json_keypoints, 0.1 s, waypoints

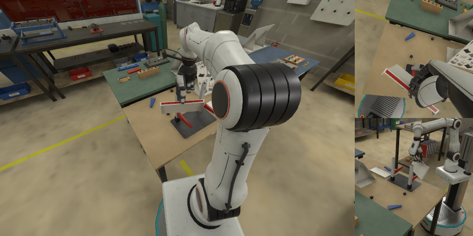R 515 12 305, -60 7 -80, 80 0 -60, 0, tips 23 62 174, 32 80 177, 10 78 177, -14 61 80, -31 59 72. Base. Head -11 49. Camera 18 141 756, 64 -13 -76, -20 -98 0
{"arm": {"points": [586.6, 4.0, 400.5, 506.9, 11.8, 310.6, 522.9, 11.8, 298.6], "thumb": [23.1, 61.6, 173.7], "index": [32.2, 79.8, 177.4], "middle": [9.6, 78.2, 176.6], "ring": [-14.1, 61.1, 79.7], "little": [-31.1, 59.4, 72.5]}, "base": [0.0, 0.0, 0.000], "head": [-0.198, 0.860]}

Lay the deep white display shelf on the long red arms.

{"arm": {"points": [590.3, -11.4, 399.6, 509.7, -9.6, 310.1, 525.6, -8.5, 298.1], "thumb": [25.1, 86.6, 162.5], "index": [29.4, 61.8, 169.6], "middle": [7.7, 61.5, 167.7], "ring": [-14.3, 61.5, 79.3], "little": [-30.1, 58.4, 73.0]}, "base": [0.1, -0.3, 0.000], "head": [-0.195, 0.860]}
